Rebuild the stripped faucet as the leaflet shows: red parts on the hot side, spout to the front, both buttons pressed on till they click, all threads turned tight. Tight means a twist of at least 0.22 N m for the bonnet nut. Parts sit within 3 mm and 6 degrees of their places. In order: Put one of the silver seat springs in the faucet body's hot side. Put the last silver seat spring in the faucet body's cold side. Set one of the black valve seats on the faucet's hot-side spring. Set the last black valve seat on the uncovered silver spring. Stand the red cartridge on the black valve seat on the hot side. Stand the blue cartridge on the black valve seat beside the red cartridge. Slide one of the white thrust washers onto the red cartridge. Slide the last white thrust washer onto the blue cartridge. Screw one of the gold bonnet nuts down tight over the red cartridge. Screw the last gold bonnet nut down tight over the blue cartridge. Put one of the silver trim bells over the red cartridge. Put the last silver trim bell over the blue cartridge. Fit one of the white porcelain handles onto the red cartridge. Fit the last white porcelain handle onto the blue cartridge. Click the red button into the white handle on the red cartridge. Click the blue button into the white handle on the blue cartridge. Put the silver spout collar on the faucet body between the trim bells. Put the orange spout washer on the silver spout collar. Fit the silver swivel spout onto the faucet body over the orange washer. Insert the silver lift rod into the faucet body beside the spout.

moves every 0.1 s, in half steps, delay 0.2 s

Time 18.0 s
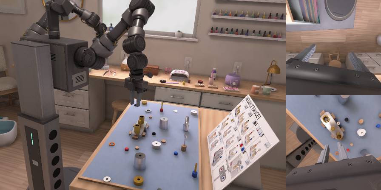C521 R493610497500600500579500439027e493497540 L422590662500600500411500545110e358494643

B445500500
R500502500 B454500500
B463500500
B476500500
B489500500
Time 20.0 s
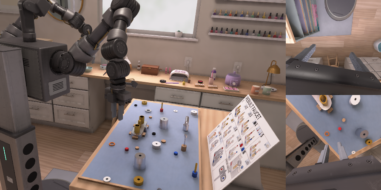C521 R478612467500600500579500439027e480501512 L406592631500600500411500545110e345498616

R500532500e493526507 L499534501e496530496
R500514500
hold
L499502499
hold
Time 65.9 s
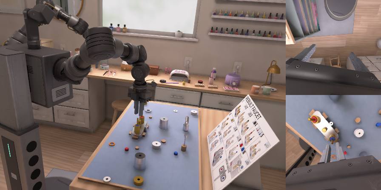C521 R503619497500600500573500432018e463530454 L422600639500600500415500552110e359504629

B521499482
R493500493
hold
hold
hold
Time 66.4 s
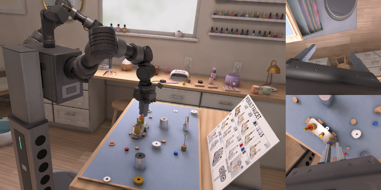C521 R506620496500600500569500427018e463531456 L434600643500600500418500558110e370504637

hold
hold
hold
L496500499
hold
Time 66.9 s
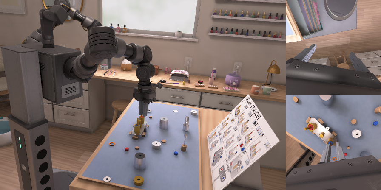C521 R506620497500600500569500428018e463531457 L434600644500600500418500558110e370504638

hold
R508490512
R517478526500500500504
R534488551500498500500
R549508573500496500509
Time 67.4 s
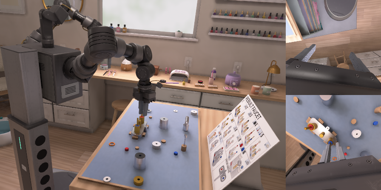C521 R507618498500600500569500428018e465529459 L433600644500600500418500558110e370504638

R560524585500494500500
R563532588500494500505
R560532585500496500500e581504575
R560532588501496499504e574500582
R560530588501494499500e570510581
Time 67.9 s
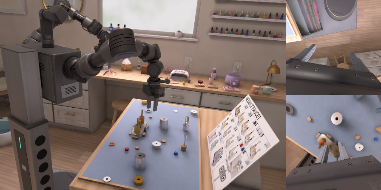C521 R521621519500600500572500430032e488533474 L434600644500600500418500558110e370504638

R560530588501494499504e563514583
R561530587501496499500
R561532587501496499500
R561530590501494499500
R560528588501494499500
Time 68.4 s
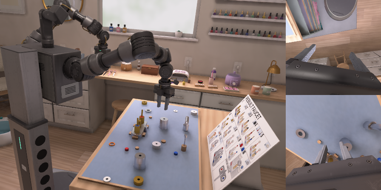C521 R538629542499600500574500433040e506536499 L433600644500600500418500558110e370504637

R560528588501494499500
R560530588501494499500
R560532588501494499500
R555534581
R539532558500496497500
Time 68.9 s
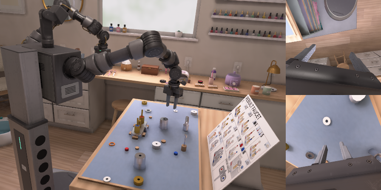C521 R554637565499600500578501437040e514540529 L433600644500600500418500558110e370504637

R523530535
R510518515
hold
hold
hold
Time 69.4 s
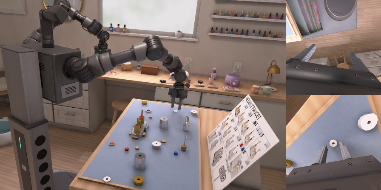C521 R561644576500600499579500439040e515546541 L433600644500600500418500558110e370504637

hold
hold
hold
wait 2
R499514501
R499526501
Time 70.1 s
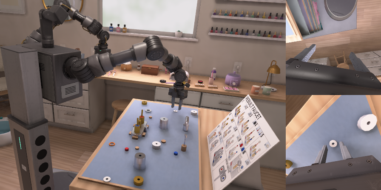C521 R561644576500600500579500439040e515546540 L433600644500600500418500558110e370504638

R500524500
R500516500
R500510500
R497508500
hold
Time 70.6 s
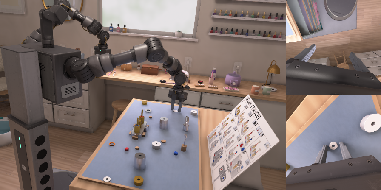C521 R561648576500600500579500439040e516548541 L433600644500600500418500558110e370504638

hold
R500502500501500501481
hold
hold
R500502500
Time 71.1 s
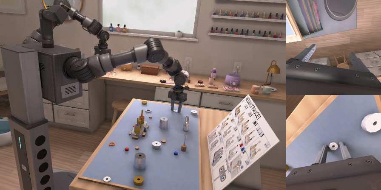C521 R561649576500600500579500439029e516549541 L433600644500600500418500558110e370504638

hold
hold
R494484495
R484464485
R463454466
R444454446
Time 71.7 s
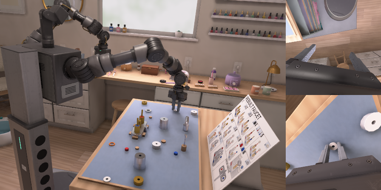C521 R560645575500600500579501439025e515546538 L434600644500600500418500558110e370504638

R432458435
R431464430e476468396
R429468429
R428468428
R427468429497500500500
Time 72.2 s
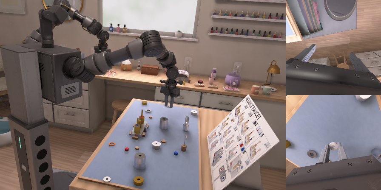C521 R541633556500600501579501439025e510537512 L433600643500600500418500558110e370504638

R425468428
R425468428
R428468428
R428468428e435468426
R428468428e420448437
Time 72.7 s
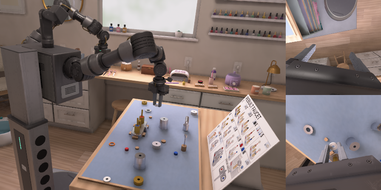C521 R523625539501600501579500439025e499536486 L433600644500600500418500558110e370504638

R427468429e414452440
R431474433e417466442
R450492451
R471508470
R488512486
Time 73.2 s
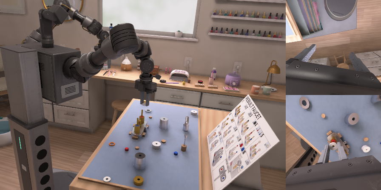C521 R506618522501600500579500439025e480528470 L433600643500600500418500558110e370504638

hold
R500502500
hold
R500504500
R506516508
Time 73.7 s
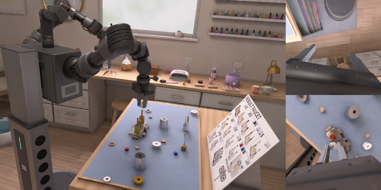C521 R504619521500600500579500439025e479528469 L433600644500600500418500558110e370504638

R510526515
R508526512
R502520504
R499518499
R499524499
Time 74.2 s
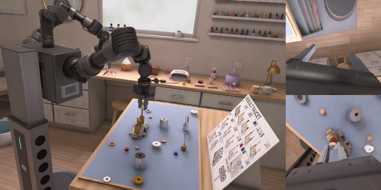C521 R506624523500600500579500439025e484531471 L433600644500600500418500558110e370504638

R500538500
R500550500
R501542501
R500528500
hold
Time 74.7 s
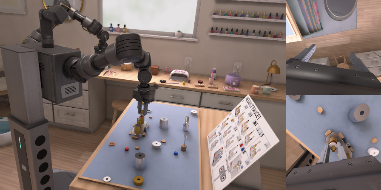C521 R506633523500600500579500439025e489537471 L434600644500600500418500558110e370504638

R497504500
hold
hold
R500502500500500500511
R500502500
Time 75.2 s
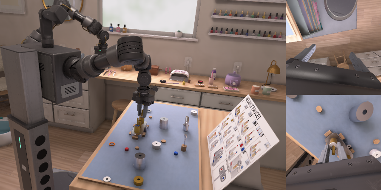C521 R506634523500600500579500439025e489538471 L433600644500600500418500558110e370504638

R500502500
hold
R500500500
R500488500
R500470500
R499452499
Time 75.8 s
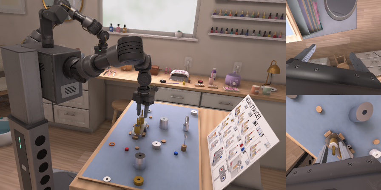C521 R506634523500600500579500439036e489538471 L433600644500600500418500558110e370504638

R497442500
R499450501
R500464500
R500484500
hold
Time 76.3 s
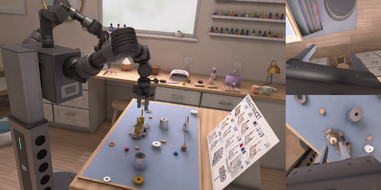C521 R506621523500600500579500439036e482529470 L433600644500600500418500558110e370504638

R500502500
hold
hold
R500494500e494484500 L500492500e496488496
R500478500e494470500 L500478500e496472496
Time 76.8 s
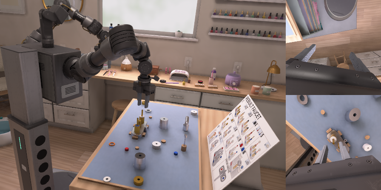C521 R506619523500600500579500439036e481529470 L433600644500600500418500558110e370504638

R500462500e493456499 L499462499e496458496
R499452499e490448499 L497452500e493452496
R499450499e489446500 L499450501e493452496
R499458501e493450502 L499458501e496454496
R501462501e496452502 L500462500e497454497
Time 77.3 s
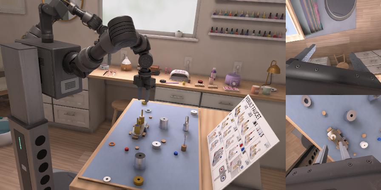C521 R506607522500600500579500439036e480519470 L433588644500600500418500558110e369495637

R500462500e497454500 L500462500e497454497
R500468500e499458499 L500468500e500458500
R500482500e503470500 L499484499e501470501
hold
hold
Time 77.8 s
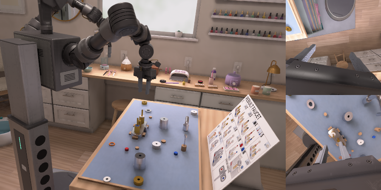C521 R506599523500600500579500439036e481509470 L433580643500600500418500558110e370484638

hold
hold
hold
L499500501 B495500496
B482500484
B467501467
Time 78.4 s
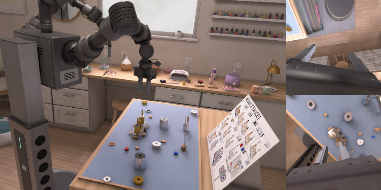C521 R506599523500600500579500439036e481509470 L433580643500600500418500558110e369484637

R492500488 L494496486 B456502452
R491500481 B453503449
B459503454
B473502468
hold
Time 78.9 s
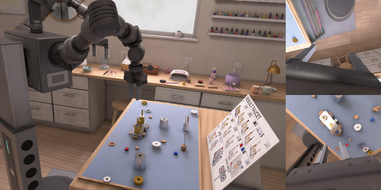C521 R489600490500600500572500430036e457509439 L430579618500600500425500566110e367484619

R509504522 L508512524
R509504517
hold
L494496489
hold
